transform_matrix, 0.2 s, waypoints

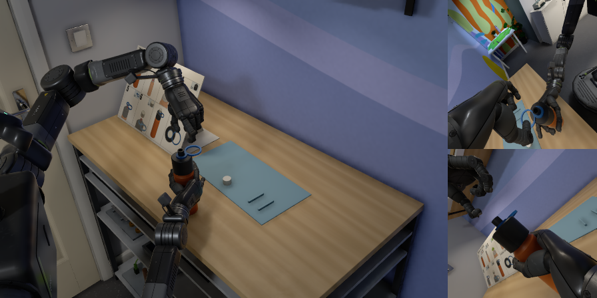R 414 334 116, -17 99 2, 98 16 12, 25, tips 25 39 122, 20 100 125, 3 59 122, -15 65 123, -31 111 98. L 443 300 253, -1 1 -100, -28 96 1, 32, tips 16 -15 109, 16 -80 111, 6 -44 77, -10 -41 66, -21 -39 59. Base. Camera 277 -698 900, 22 79 -57, 95 -31 -6
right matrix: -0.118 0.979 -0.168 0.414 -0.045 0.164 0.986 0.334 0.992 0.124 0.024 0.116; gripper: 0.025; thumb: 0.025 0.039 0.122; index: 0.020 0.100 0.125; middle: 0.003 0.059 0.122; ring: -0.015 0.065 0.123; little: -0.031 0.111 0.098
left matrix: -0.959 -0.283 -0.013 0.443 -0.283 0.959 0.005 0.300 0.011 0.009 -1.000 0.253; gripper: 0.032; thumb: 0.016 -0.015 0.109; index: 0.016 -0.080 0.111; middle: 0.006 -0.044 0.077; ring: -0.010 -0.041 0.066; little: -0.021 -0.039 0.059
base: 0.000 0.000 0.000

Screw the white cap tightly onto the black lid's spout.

right matrix: -0.119 0.979 -0.168 0.414 -0.043 0.164 0.986 0.334 0.992 0.125 0.022 0.116; gripper: 0.011; thumb: 0.023 0.069 0.109; index: 0.021 0.097 0.126; middle: 0.004 0.050 0.119; ring: -0.013 0.057 0.121
left matrix: -0.955 -0.295 -0.012 0.443 -0.295 0.955 0.007 0.300 0.009 0.010 -1.000 0.254; gripper: 0.074; thumb: 0.016 0.007 0.124; index: 0.020 -0.102 0.125; middle: 0.005 -0.083 0.122
